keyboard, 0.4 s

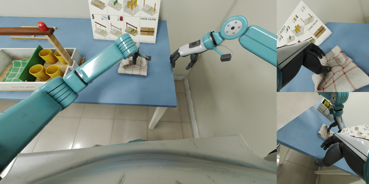R 206 407 363, 0 100 0, -96 0 27, 51, tips 15 14 125, 21 79 126, 4 79 125. L -17 448 458, 0 99 14, -11 14 -98, 44, tips 15 -17 125, 21 -77 126, 4 -76 126. Base. Camera 489, 0 88 47, 100 0 0

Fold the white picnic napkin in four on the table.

R> x1 L> a18 r25 s14 i10 e1 l2 z8 thumb 0 3 0 index 0 -5 0 middle 0 -4 0
